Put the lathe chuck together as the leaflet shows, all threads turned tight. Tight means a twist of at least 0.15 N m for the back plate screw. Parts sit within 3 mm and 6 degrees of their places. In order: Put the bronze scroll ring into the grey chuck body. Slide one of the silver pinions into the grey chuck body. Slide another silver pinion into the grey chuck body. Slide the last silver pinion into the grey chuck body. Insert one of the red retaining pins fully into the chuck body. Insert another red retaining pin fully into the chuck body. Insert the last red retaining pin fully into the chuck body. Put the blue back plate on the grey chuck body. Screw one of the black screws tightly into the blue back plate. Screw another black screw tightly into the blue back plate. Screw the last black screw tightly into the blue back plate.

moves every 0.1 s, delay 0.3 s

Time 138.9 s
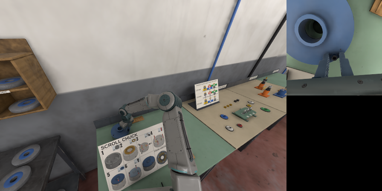C532 R469677386500600501564499576021e534574347

hold
R500500500500501500500
R500500500500509500500
R500500500500521500500
R500500500500537500500
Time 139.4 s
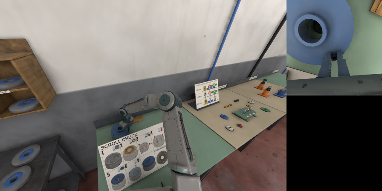C532 R469677386500600501565499576012e534574347

R500500500500551500500
R500500500500558500500
R500500500500560500500
R500500500500560500500
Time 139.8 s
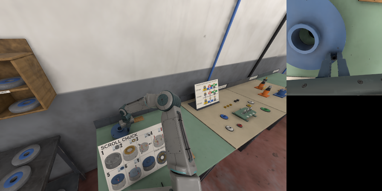C532 R469677386500600501589500546012e532572345

R500500500500561500500
R500500500500561500500
R501500500500561500500
R501500500500560500500
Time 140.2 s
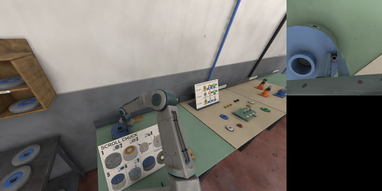C532 R469677386500600500592500461012e525567341

R501500500500560499500
R501500500500561499500
R501499500500561500500
R501499500500561500500
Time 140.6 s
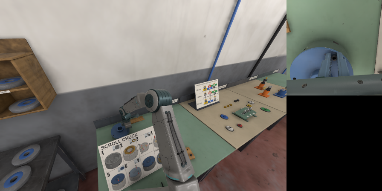C532 R469677386499600501528501404012e518563337

R501499500500560500500
R501499499500560500500
R501499499500561500500
R501499499499561500500
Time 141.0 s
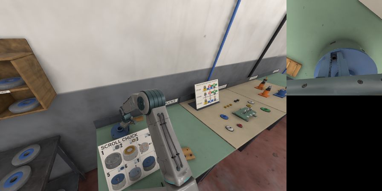C532 R469677386500600501435500424012e508561331

R501499499499560500500
R501499499500560500500
R501499499500561499500
R500499499500561500500
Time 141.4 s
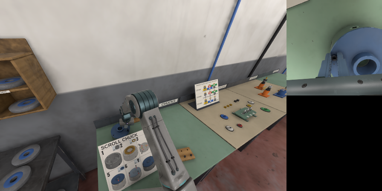C532 R469677386499600500400499502012e501561326

R500499499500560500500
R500499499500560500500
R500499500500561500500
R500499500500561500500
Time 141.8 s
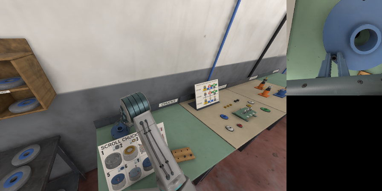C532 R469677386500600501438499579012e492562322

R500499500500560500500
R500499500500560500500
R500499500500561500500
R500499500500560500500
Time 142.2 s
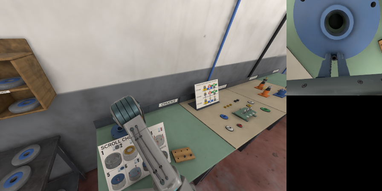C532 R469677386500600500511500599012e486563319

R500498500500557500500
R500498501500544500500
R500498501500530500500
R500498501501515499500
